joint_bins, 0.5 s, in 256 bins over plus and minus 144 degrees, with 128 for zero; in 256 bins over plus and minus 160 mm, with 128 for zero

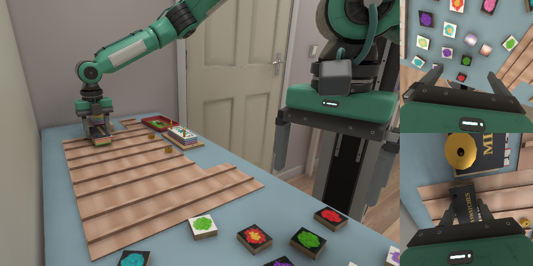R joints 25 51 -37 52 63 -65 -90, 522 -639 23, 0 0 -100, -98 20 0, 53. L joints 38 23 -66 97 44 -94 62, 496 66 138, 0 0 -100, 0 -100 0, 110. Torso joints 870. Base. Camera 816 143 304, -67 -66 -34, -70 71 0

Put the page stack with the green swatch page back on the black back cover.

128 128 128 128 128 128 128 124 128 128 128 128 128 128 128 255 128 128 128 128
